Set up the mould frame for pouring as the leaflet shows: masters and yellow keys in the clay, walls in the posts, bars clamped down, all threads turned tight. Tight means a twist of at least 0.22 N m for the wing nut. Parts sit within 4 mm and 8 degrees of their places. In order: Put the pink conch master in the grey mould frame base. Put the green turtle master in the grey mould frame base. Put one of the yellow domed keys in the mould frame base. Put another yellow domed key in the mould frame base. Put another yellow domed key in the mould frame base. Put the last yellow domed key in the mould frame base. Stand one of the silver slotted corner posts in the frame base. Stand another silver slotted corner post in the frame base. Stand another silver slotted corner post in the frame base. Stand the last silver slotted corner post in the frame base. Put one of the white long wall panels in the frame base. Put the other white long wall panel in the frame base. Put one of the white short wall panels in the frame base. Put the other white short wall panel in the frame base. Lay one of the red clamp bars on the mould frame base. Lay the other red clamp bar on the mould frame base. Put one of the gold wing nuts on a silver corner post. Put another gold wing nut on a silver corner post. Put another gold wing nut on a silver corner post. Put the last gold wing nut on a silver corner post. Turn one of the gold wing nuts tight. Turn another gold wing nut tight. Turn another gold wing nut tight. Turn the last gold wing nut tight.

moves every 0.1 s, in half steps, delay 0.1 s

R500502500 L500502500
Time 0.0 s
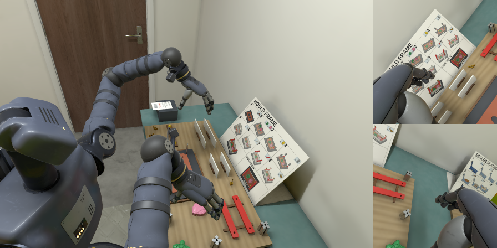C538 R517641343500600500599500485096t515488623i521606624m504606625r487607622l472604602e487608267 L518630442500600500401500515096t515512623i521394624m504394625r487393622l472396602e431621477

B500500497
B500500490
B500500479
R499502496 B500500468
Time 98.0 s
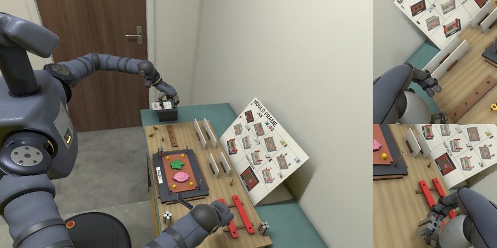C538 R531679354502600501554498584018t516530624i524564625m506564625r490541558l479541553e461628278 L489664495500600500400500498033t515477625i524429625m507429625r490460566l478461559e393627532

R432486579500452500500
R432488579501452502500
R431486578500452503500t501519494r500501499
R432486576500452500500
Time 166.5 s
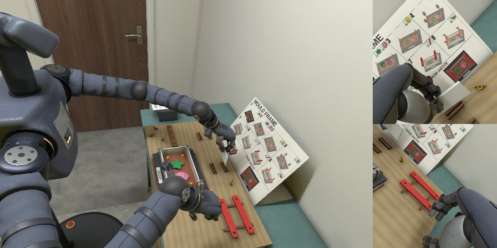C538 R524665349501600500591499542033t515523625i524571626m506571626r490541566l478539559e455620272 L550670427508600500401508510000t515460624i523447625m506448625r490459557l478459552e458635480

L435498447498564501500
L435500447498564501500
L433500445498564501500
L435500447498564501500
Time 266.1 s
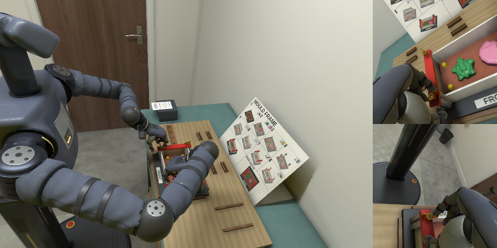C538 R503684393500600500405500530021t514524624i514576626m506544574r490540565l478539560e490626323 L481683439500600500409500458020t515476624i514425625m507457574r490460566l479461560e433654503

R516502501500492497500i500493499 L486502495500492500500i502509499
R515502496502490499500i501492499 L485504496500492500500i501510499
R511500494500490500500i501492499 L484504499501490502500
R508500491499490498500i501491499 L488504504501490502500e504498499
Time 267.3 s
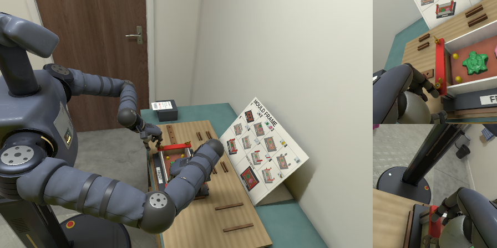C538 R506684389501600500400501508014t514524624i516563624m506544574r490540565l478539560e491626325 L476683442501600500420500441014t515476624i515437624m507457574r490460566l479461560e436648504

R489502496498490501500i500505501 L512504509500488500500i498491502e510484500
R489504498498490501500i499506501 L513504508498490501500i498491501e510484497
R488504501500490500500i499507501 L516504505498490501500i499490501e512484499
R488504504500490500500i499507501 L517502502500490500500i499490501e517482492
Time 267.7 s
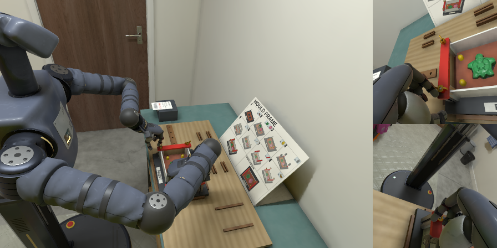C538 R504684388500600500400500501015t514524624i516565625m506544574r490540565l478539560e491625325 L478683443500600500425500434016t515476624i515433625m507457574r490460566l479461560e438645504

R489504508500490500500i499508501 L518502497500490500500e520482490
R488504511500490500500 L517502492500490500500e522480489
R490502513500490500500i499508500 L514502489500490500500e523478487
R490502517502490499500i498509501 L512502489500492500500i501500500e524478485
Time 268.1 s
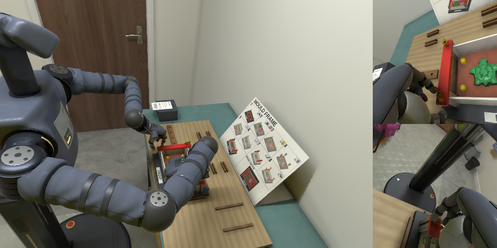C538 R502684389500600500400500494016t514524624i516566625m506544574r490540565l478539560e491625327 L482684443500600500430500428020t515476624i514425626m507457574r490460566l479461560e442642501

R492502519502490499500i498509501 L511500492500494500500i501503500e520478487
R494502519500490500500i498506500 L511502502i501504500e510478500
R498502517500492500500 L509502508i501505500e503476508
R492504509i499502500 L507502512i501505500e498480511
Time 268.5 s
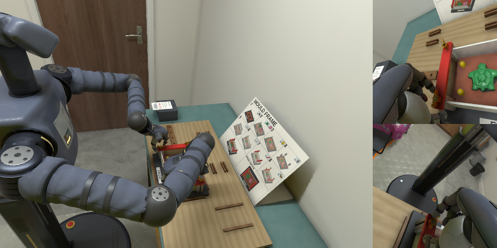C538 R500684392500600500401500486020t514524624i515574626m506544574r490540565l478539560e492625331 L484684442500600500433500426020t515476624i514426626m507457574r490460566l479461560e445637501

R487502500i499499500 L506502511e498480511
R486502495i499497500
R489502496i500495500
Ri501495500 L500502500
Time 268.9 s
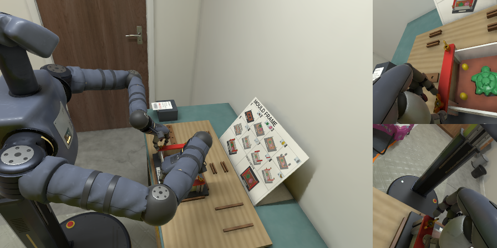C538 R498684392501600500401501485020t514524624i514574626m506544574r490540565l478539560e492626329 L485684444500600500433500426018t515476624i515430626m507457574r490460566l479461560e444635502

hold
hold
hold
R497502500500494500500t501505501i500494500 L500502500500494500500t500495500i500507499e504494499
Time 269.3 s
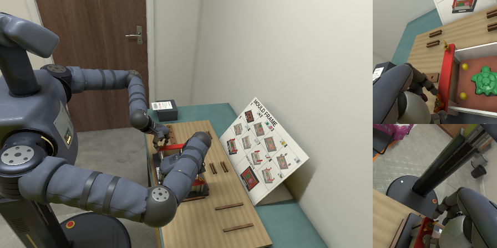C538 R498684392501600500401501485018t514524624i515570626m506544574r490540565l478539560e492626329 L485684444500600500433500426018t515476624i515430626m507457574r490460566l479461560e444635502

R497502500500490500500t501509501 L500502500500488500500t500491500e509488496
R500502500500490500500t501504500i500494500 L500502500500488500500t500497500i500507499
R500502500500490500500t500505500i500494500 L500502503500488500500t500497500i500504500e508486497
R498502501500488500500t500501499i500497499l501500499 L498502501500488500500t500501500i500499500e509484496
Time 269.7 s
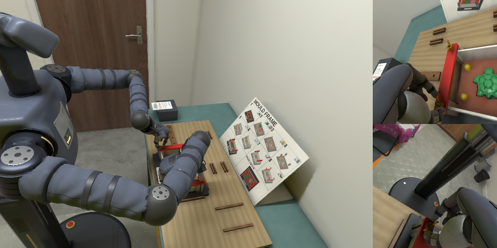C538 R497684392500600500402500478008t515530624i515564626m506544574r490540565l478539560e492625331 L485684444500600500439500420008t515470624i515438625m507457574r490460566l479461560e446633501

R498502501500488500500t500502500i500497500l501500500 L498502501500488500500i500499500m500500499l500500499e509484496
R500502500500490500500i500497500l500500499 L498502501500488500500t500499500i500501500r500500499
Ri500498500m500500499r500501499 Lt500499500i500501500m499500500r499500500l500501500
R500502500500514500500t500501500i500499500m500499500r500501501l500501500 L500502500500512500500m499500500l501500500
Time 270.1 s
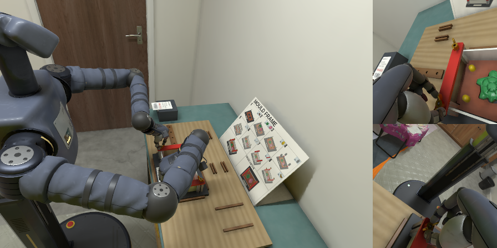C538 R497684392500600500404500471005t515532624i515561626m506544574r491540565l479539559e492625332 L485684445500600500446500416007t515469624i515438625m506457574r490460565l479461559e447632500

R500502500500536500500l500500501e497498477 L500502500500536500500t500499500m500500499r500500499
R500502500500556500500m500500501 L500502500500556500500i500501500m500500501r500499500
R498502501500568500500i500500499 L500502500500568500500m501500500
R498502501502572499500t500501500e487500440 L498502501500572500500m500500499e455468554
